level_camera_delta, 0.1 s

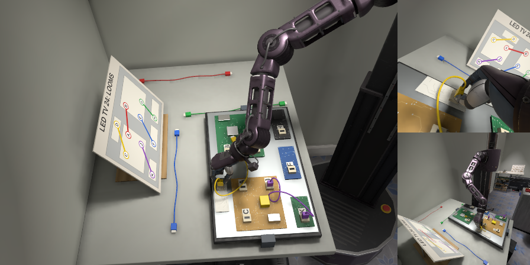R 10 957 570, -5 97 -22, -100 -3 8, 4, tips 13 28 104, 13 51 105, 5 38 53, -8 36 47, -18 35 43. Base. Camera 1040, -5 78 63, 100 6 0

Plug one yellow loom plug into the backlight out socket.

R501507500500500500496t506540475i509461472m500500500r500500500l500500500 B500500500
